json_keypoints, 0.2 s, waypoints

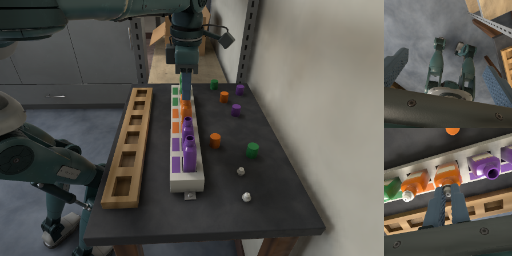R 216 -501 145, 0 0 -100, -82 -58 0, 10. L 398 123 440, 0 0 -100, 0 -100 0, 110. Base. Camera -197 -791 420, 67 44 -60, 56 -83 3
{"right": {"points": [216.4, -501.4, 264.5, 228.7, -492.4, 144.5, 203.9, -510.0, 144.6]}, "left": {"points": [397.9, 123.5, 559.5, 398.1, 58.5, 439.6, 398.0, 188.5, 439.5]}, "base": [0.0, 0.0, 0.000]}

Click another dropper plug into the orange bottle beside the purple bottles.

{"right": {"points": [216.6, -501.5, 253.5, 227.1, -493.5, 133.5, 205.5, -508.9, 133.6]}, "left": {"points": [397.7, 123.9, 559.2, 397.9, 58.8, 439.2, 397.8, 188.8, 439.2]}}
